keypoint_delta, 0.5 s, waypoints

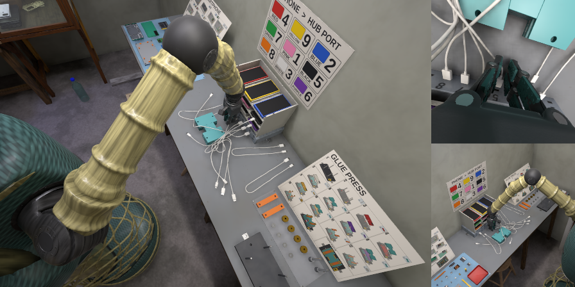R 164 910 647, 7 100 3, -45 1 90, 15. Base. Camera 943, 9 87 48, 100 -10 0

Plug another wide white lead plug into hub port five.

R508500505494499512507499486 B500500500
